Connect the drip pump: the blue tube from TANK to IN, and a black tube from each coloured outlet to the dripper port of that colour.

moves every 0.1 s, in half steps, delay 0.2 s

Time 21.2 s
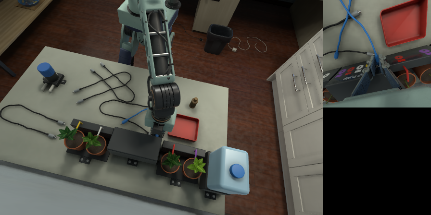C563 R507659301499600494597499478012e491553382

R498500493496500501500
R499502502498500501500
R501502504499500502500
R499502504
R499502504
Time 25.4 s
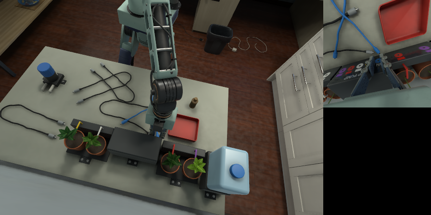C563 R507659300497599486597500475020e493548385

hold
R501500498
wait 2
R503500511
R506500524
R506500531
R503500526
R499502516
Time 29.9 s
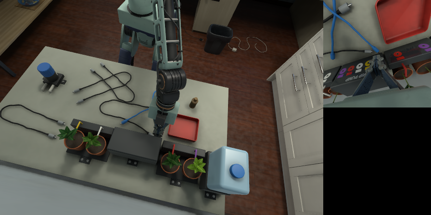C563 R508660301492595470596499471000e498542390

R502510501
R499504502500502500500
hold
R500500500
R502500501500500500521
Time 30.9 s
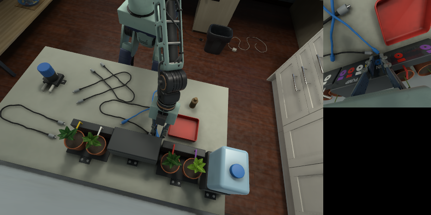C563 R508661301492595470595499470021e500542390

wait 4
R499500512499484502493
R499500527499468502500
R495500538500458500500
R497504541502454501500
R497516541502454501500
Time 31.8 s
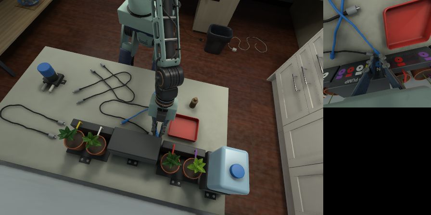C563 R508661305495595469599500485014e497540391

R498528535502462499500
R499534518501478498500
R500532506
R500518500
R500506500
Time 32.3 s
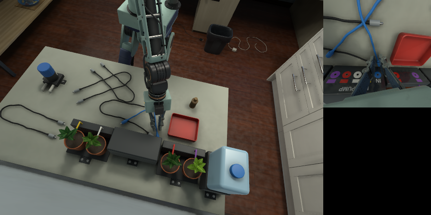C563 R507667313506595469598500518014e486537392

R506500502
R512500501
R514498502
R512500501500500500507
R508500502
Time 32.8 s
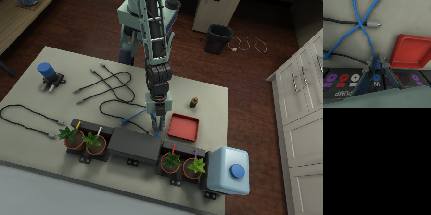C563 R509669313506595469599500517014e487538391

hold
hold
hold
hold
R493500494
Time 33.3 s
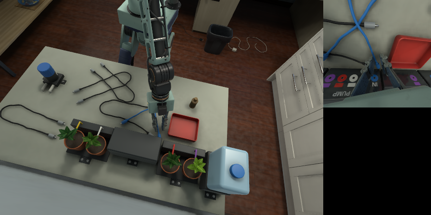C563 R510669314506595469599500517021e488538391

R487500486500500500503
R491500481
R498500479
R502500478
R504502478
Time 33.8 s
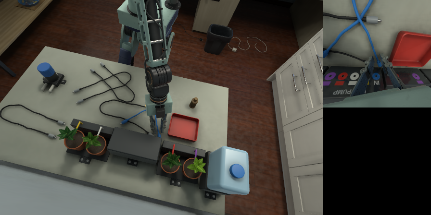C563 R509669310506595469598500517024e486539390

R504502478
R504500480
R501500490
hold
hold
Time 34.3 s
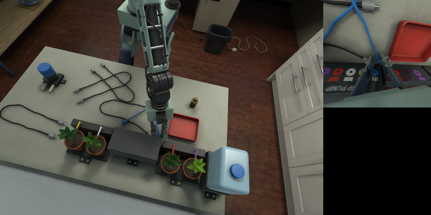C563 R509669305506595469599500517024e486543388

hold
R501500498
R502500499499496502500
R504500499499494502500
R504500499
hold
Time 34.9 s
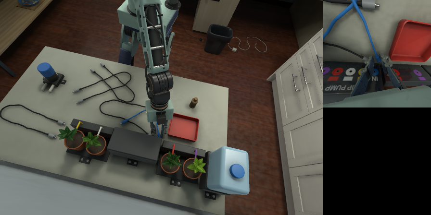C563 R509669305506595469598500518024e486543387

hold
R500500500501500498476
hold
hold
hold
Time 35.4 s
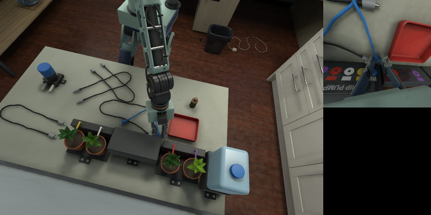C563 R510669304506595469598500520017e486543387

hold
hold
hold
hold
R500484506499508502500
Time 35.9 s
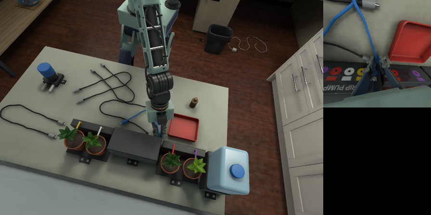C563 R510669304507595469598500520012e486543387

R503470513498516501500
R505466518496528501500
R505472518494538500500
R506480516494540500500
R504486514496538501500
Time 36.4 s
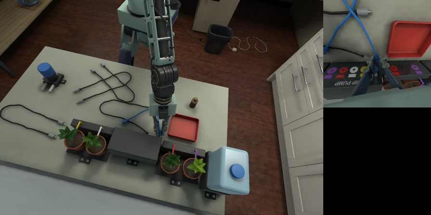C563 R511663307501594467600500504012e491538391

R502492509496528501500
R501496504498518501500
R501498502
R502498501500504500500
hold
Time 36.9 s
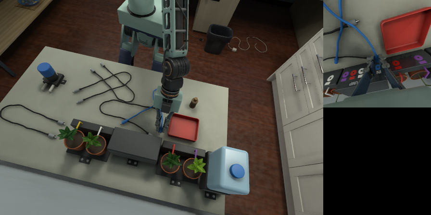C563 R512660310492593464597500478012e505535397

R500500500
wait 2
R490502497
R483502493498500501500
R485502487
R490502485
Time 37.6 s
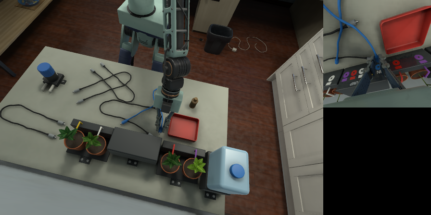C563 R511660310491593464597500476012e505535397

R494502484
R497500482
R497498481
R497498481498500499500
R496496478496500499500
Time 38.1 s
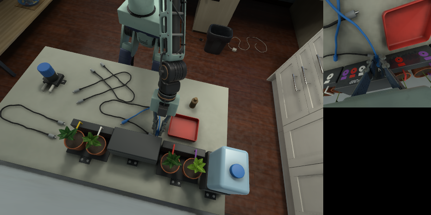C563 R508661306491592463597500476012e504537395

R493494473494500500500
R491492464492500500500
R491490458490500499500
R488490453488500499500
R488488449485500500500
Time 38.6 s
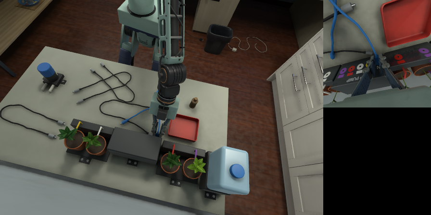C563 R508661303491592463597500476012e503539393

hold
R490488462
R495492480494500500500
R499498498498500501500
R499500502499500502500
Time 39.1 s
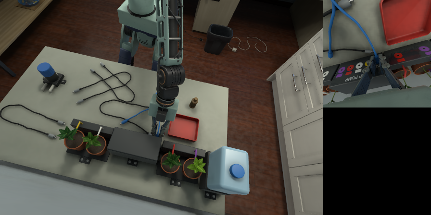C563 R507661301492592462597499477012e502540393

R501500504
hold
hold
R499500504502502501512
R499500502
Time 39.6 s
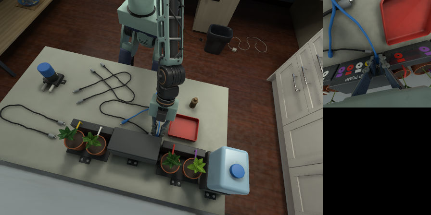C563 R507661301491592462597500477012e503539393

hold
R501498498
hold
R501500498
hold
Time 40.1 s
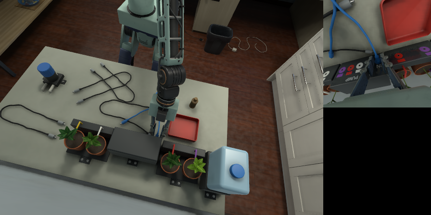C563 R507660301491592463597500476025e503539393

hold
R506482510
R514464523500500500503
R533452545504498499500
R551454562507498498507
R567460573509498498500e512458547
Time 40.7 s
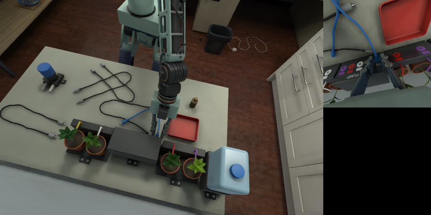C563 R509657304491592463597500476025e503536396

R575468580511496499504
R581474581511496499500
R583478582511496499504
R583478580511496497500
R580482577511496497500
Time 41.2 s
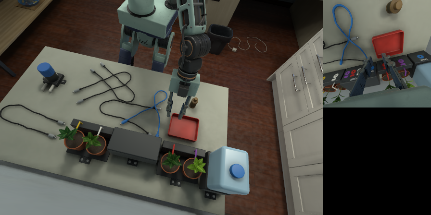C563 R527646323494595469598500480036e507525409

R571490572511496499503
R562496561509496498500
R541508539507498498500
R521516521
R508512508
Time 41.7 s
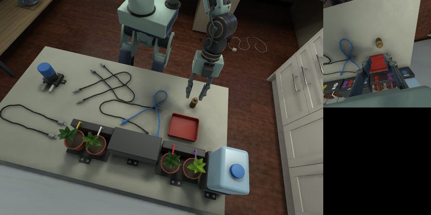C563 R547642343496597477599500483043e512521417

hold
hold
hold
hold
R504512499
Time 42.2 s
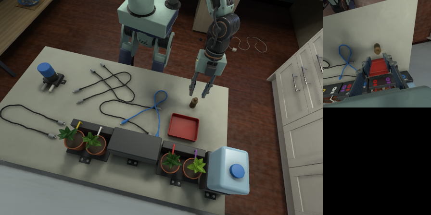C563 R550644346497598479599500483044e513522417

R508526500
R508538500
R506540500
R502534501
R500524500
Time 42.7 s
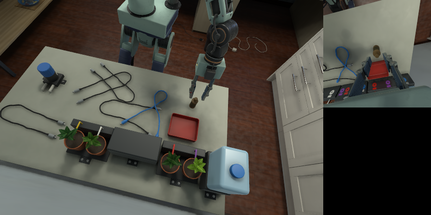C563 R552651346497598479599500483044e516524415

R499512502
hold
hold
R500498500500500500469
hold
R500500500
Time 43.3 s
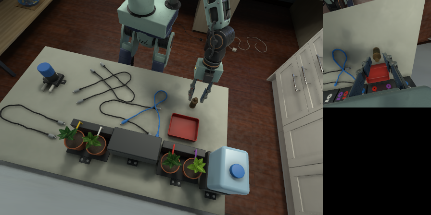C563 R552655346497598479599500484044e518527413

hold
hold
R500500500500500500495
hold
hold
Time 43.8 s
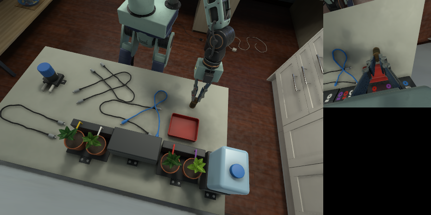C563 R552655346497598479599500484015e518527413

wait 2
R510488507
R527478516
R555484534
R578496549
R587500554
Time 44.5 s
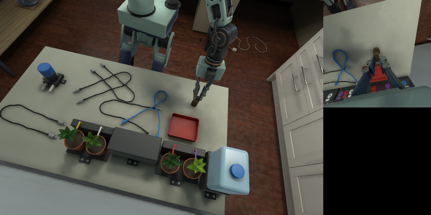C563 R554652348497598479599500483015e518526415

R579502551
R553510534
R525520515
R507516504
hold
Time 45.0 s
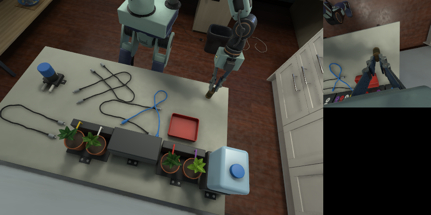C563 R574653361496598479599500483015e528528421

hold
hold
R500500500500500500523
hold
hold
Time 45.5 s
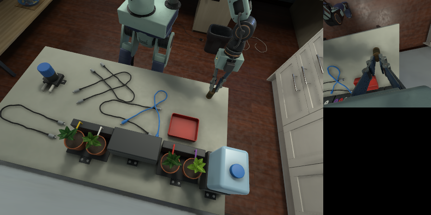C563 R575655361497598479599500483015e529529421

hold
hold
hold
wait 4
R498478499
R492454498500502500500
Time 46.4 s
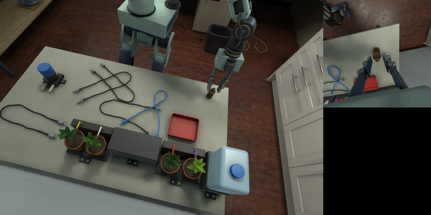C563 R575655361497598479599500483038e529529421

R470436489498506501500
R444434478496512501500
R416456466493518502500
R399482461493524504497
R392502457493524504500
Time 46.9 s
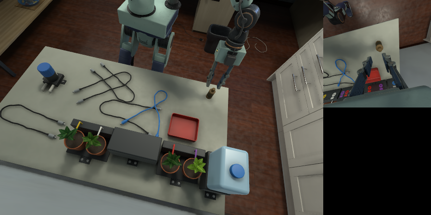C563 R568643359496597477598500479038e523522425

R388510456491524504500
R390514456491524504500
R394516457490524506500
R392516457490526506500
R389514458492526506500
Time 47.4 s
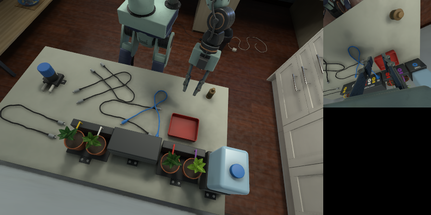C563 R539642347487595472591500458035e515519425

R389514458492524506497
R392516457492524506500
R392516457492524508500
R392514455492524508500
R392514455492524508500
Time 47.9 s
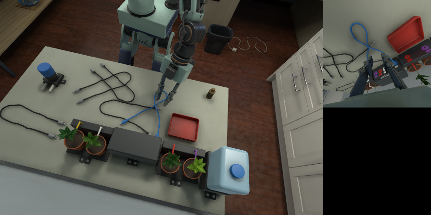C563 R509647336476592469578500437032e514521418

R396518456493524509500
R407522463494520507500
R419524469494516507497
R448524479496512505497
R474524489
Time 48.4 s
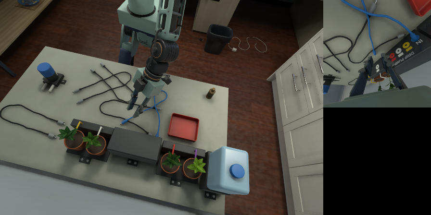C563 R480652324463588471562500422032e513529407

R491514495498502501500
R498504499
hold
hold
hold
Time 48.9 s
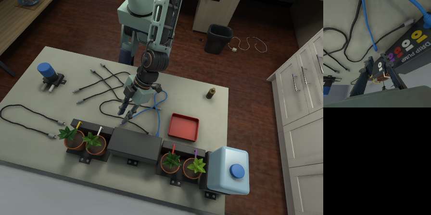C563 R472656321459586471557500418029e513534402

R491514493503500497492
R483530487506500493500
R479544486504500493500
R486550490504498495500
R493544496
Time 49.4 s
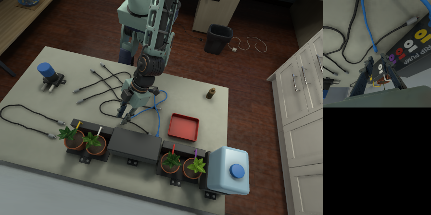C563 R470661319461588474557500418029e510536399

R498532499
R500514500
R502504501
R509500507
R517500513
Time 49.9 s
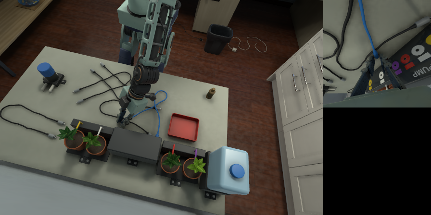C563 R468669318463589474558500418021e508542393

R519500514
R516502511
R509502505
R503500503
hold
